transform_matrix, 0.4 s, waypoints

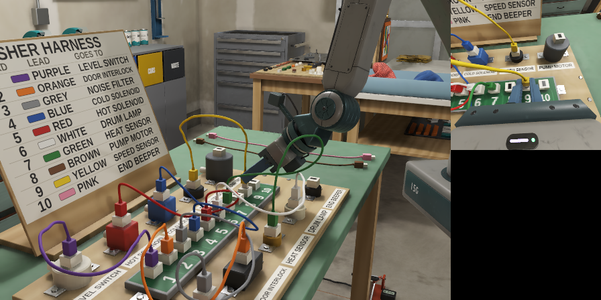R 539 -44 71, 63 -40 -67, -53 -85 1, 15. Base. Camera 672 871 417, -9 -95 -30, -100 9 0
matrix: 0.571 -0.529 0.628 0.539 -0.349 -0.849 -0.397 -0.044 0.743 0.008 -0.670 0.071; gripper: 0.015
base: 0.000 0.000 0.000

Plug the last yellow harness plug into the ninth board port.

matrix: 0.571 -0.529 0.627 0.539 -0.350 -0.848 -0.397 -0.045 0.742 0.007 -0.670 0.063; gripper: 0.000
